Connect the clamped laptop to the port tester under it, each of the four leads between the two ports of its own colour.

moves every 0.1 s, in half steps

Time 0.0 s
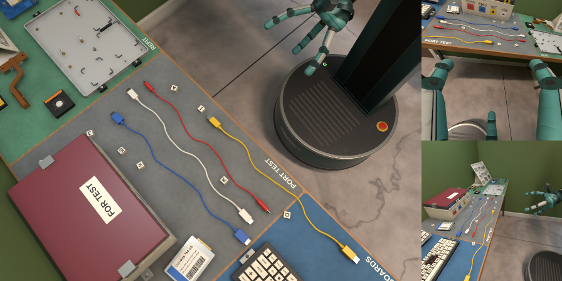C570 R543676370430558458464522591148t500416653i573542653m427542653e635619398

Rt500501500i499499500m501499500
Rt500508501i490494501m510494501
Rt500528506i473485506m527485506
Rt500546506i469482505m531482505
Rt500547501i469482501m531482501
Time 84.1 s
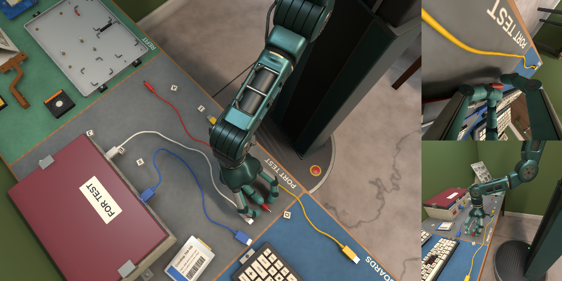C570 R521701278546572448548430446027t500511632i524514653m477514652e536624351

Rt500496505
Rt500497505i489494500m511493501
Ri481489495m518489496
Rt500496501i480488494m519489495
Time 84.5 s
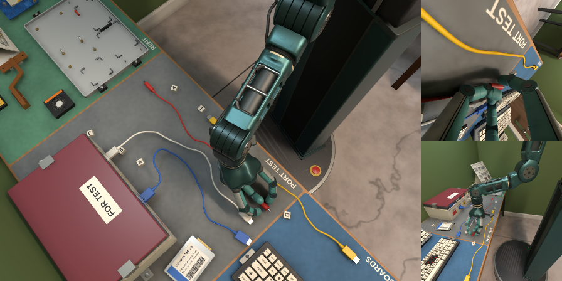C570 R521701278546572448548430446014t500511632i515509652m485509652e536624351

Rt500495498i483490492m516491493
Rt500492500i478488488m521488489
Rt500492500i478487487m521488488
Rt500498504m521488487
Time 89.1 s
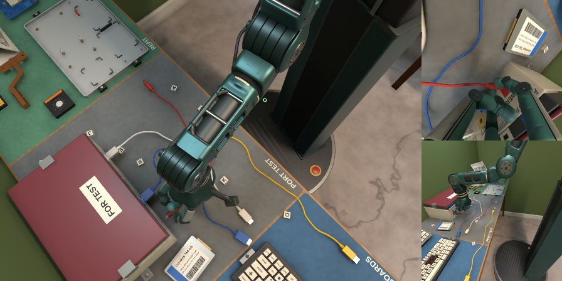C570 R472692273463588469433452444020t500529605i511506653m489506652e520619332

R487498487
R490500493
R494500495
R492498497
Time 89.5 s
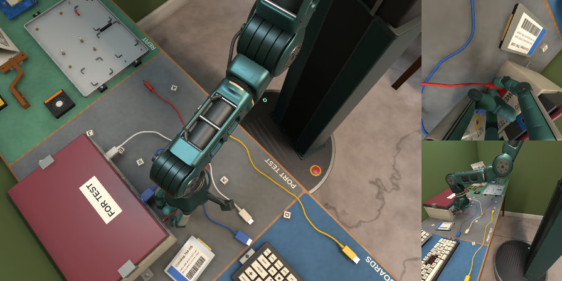C570 R470692272463588470432452444020t500529605i511506653m489506652e518618330

R491498498
R491498498
R492498494
R490498490
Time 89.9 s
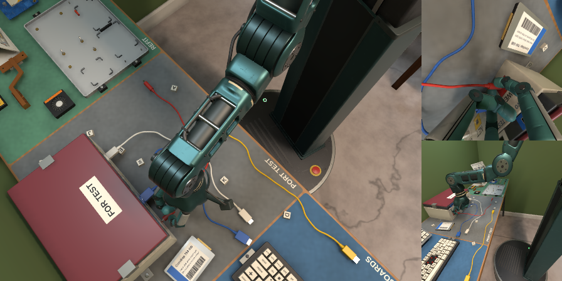C570 R470692272464588470432453444020t500529605i511506652m489506652e518617330

R488498486
R487498485
hold
hold
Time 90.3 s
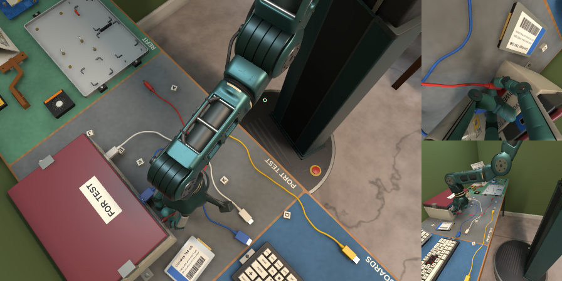C570 R469692271464588470432453444019t500529605i511506652m489506652e517617328

hold
hold
R487498487
R484498485
R484496485
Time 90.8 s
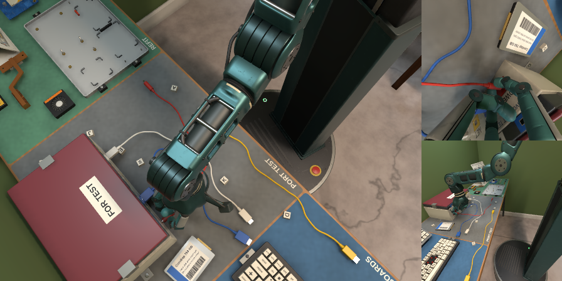C570 R469692271464588470432453443019t500529605i511506652m489506652e517616328

R484496485
hold
hold
R482496484
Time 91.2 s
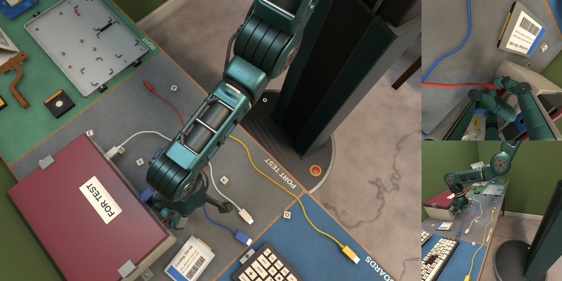C570 R469692271464588470432453443019t500529605i511506652m489506652e517616328

R481496483
hold
hold
hold
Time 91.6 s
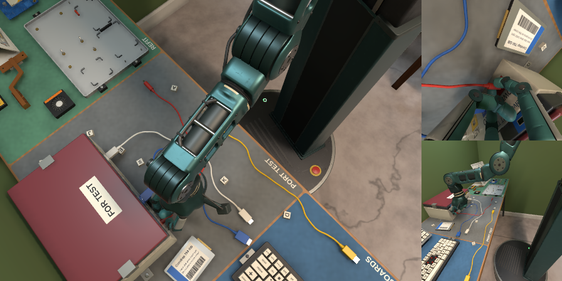C570 R468692270464588470432453443019t500529605i510506652m489506652e516616327

hold
R492498494
R498500499
R500500503
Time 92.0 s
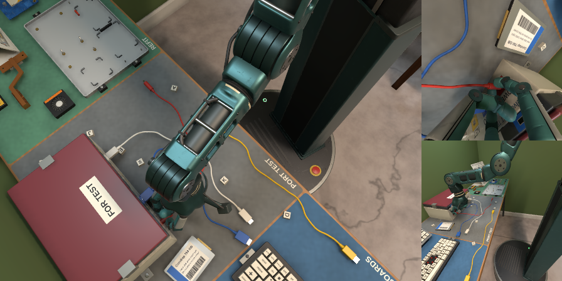C570 R468692270463588470432452444020t500529605i511506652m489506652e517616328

R502500504
R502500504
hold
hold
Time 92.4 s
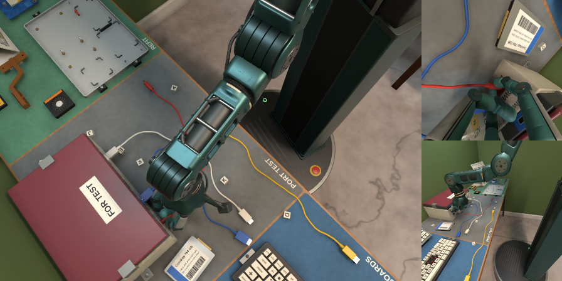C570 R468692270463588469433452444020t500529605i511506653m489506653e517617329

Rt500500502i513507500m487507500
Ri513507498m487507498
Ri513507498m487507498
R502500501i510506500m490506500
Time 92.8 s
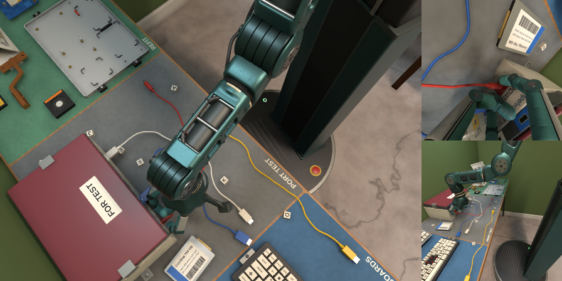C570 R469692271463588469432452444037t500529607i522513651m477513651e517617329

Ri503501502m498501502
Ri499499502m501499502
Rm503498501
hold
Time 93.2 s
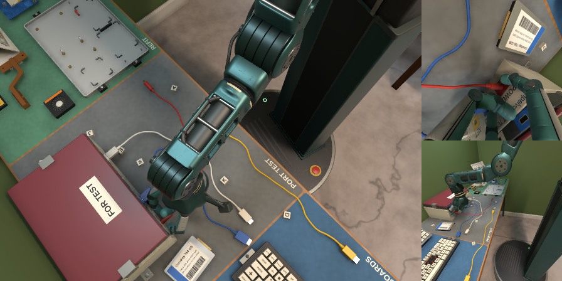C570 R469692271463588469432452444038t500529607i523513653m477513653e518617329

hold
R510480513499504502500
R524464528496512505500
R542460550494530508500
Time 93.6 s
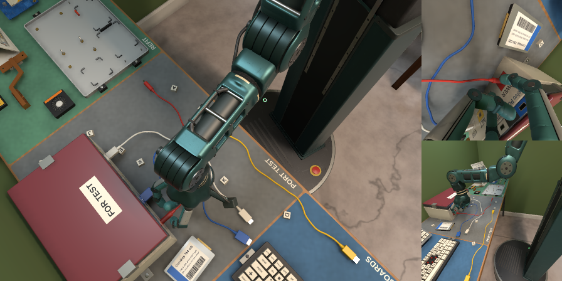C570 R472687275459586471430450449037t500529607i523513653m478513652e521619333

R553466568493550512500
R556480578495562514500
R552494577495566514500
R549502575496568515500
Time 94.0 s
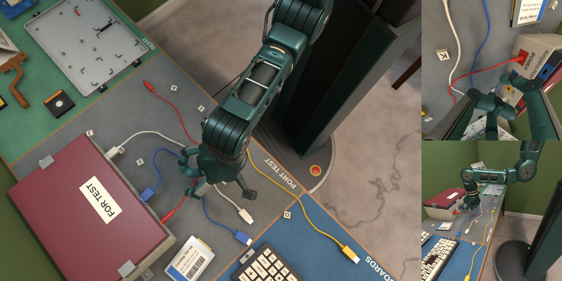C570 R483683291442581490421441486037t500529607i522513653m478513652e535624349

R545506572497568513500
R544510571500568513500
R544510571502568511500
R541510572503568512500
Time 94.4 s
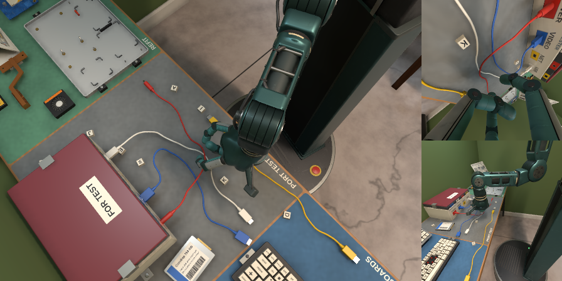C570 R492685307437575521429434524037t500529607i522513653m478513652e540624360

R540514573506568512500
R536520568506564509500
R531522559507558508500
R523524543505542506500
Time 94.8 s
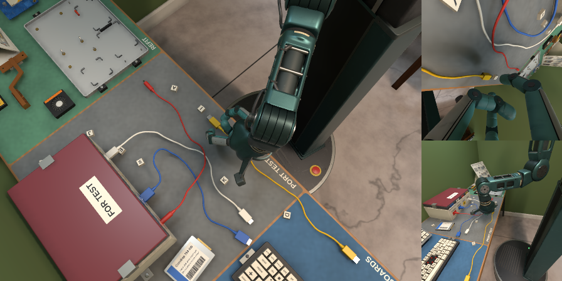C570 R500689322448569550450428548037t500529607i522513653m478513652e541624363

R513524525502524504500
R506516512502510501500
hold
hold
R500500500
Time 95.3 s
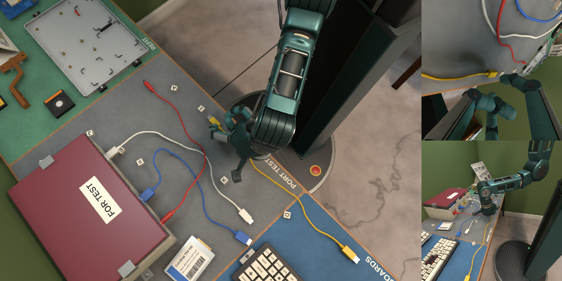C570 R501692324451568554455427551037t500529607i522513653m478513652e541624363

R499502502
R490512507
R480524513498498499500
R482532511
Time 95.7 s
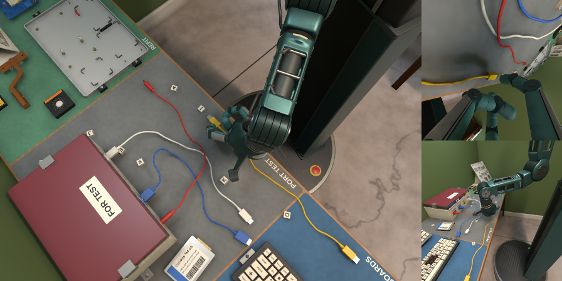C570 R499694325451568554454427551037t500529607i522513653m478513652e541624363

R491536508
R496530502
R498518499
R501508498
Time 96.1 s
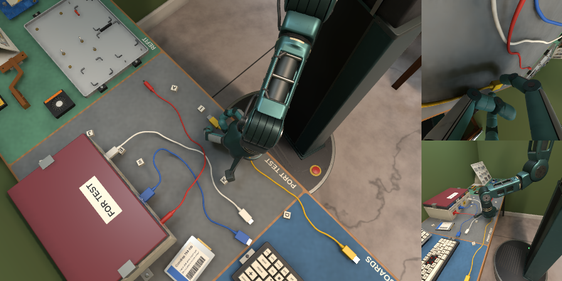C570 R497700326451569554454427551037t500529607i522513653m478513652e541624361

hold
hold
R499500502
Ri491495500m509495500
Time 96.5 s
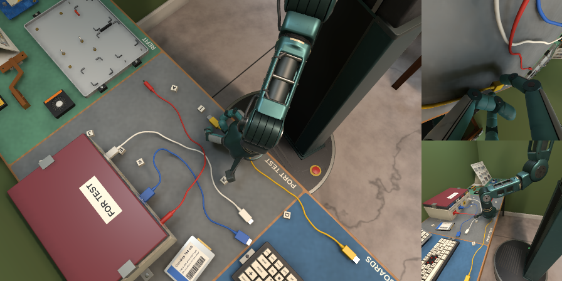C570 R497701326451569553454427551037t500529607i522513653m478513652e541624361

Ri478487491m522487491
Ri477487490m522487490
Ri477487486m523487487
Ri475486482m524486482
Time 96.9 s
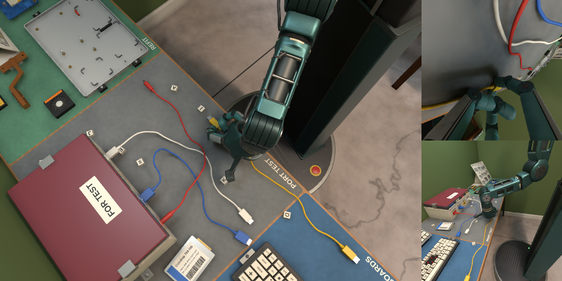C570 R497701326451569553454427551023t500529607i513508651m487508651e541624361

hold
Rm524486482
hold
hold
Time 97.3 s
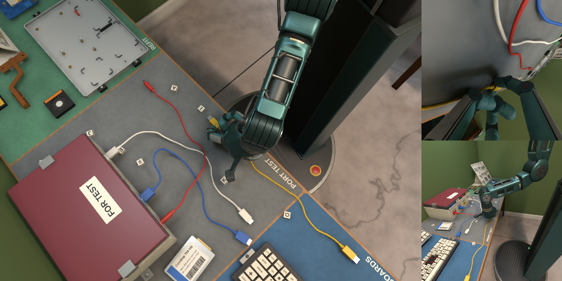C570 R497701326451569553454427551023t500529607i513508651m487507651e541624361

hold
R500474500500496500500
R500446500500492500500
R497412498500486500500
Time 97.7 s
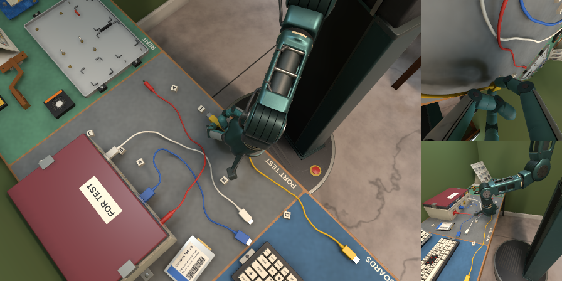C570 R497695326449569552452427549023t500529607i513508651m487507651e542624364

R493390500502480501500
R484384495502468501500
R473392492503456500500
R463418489503444500500
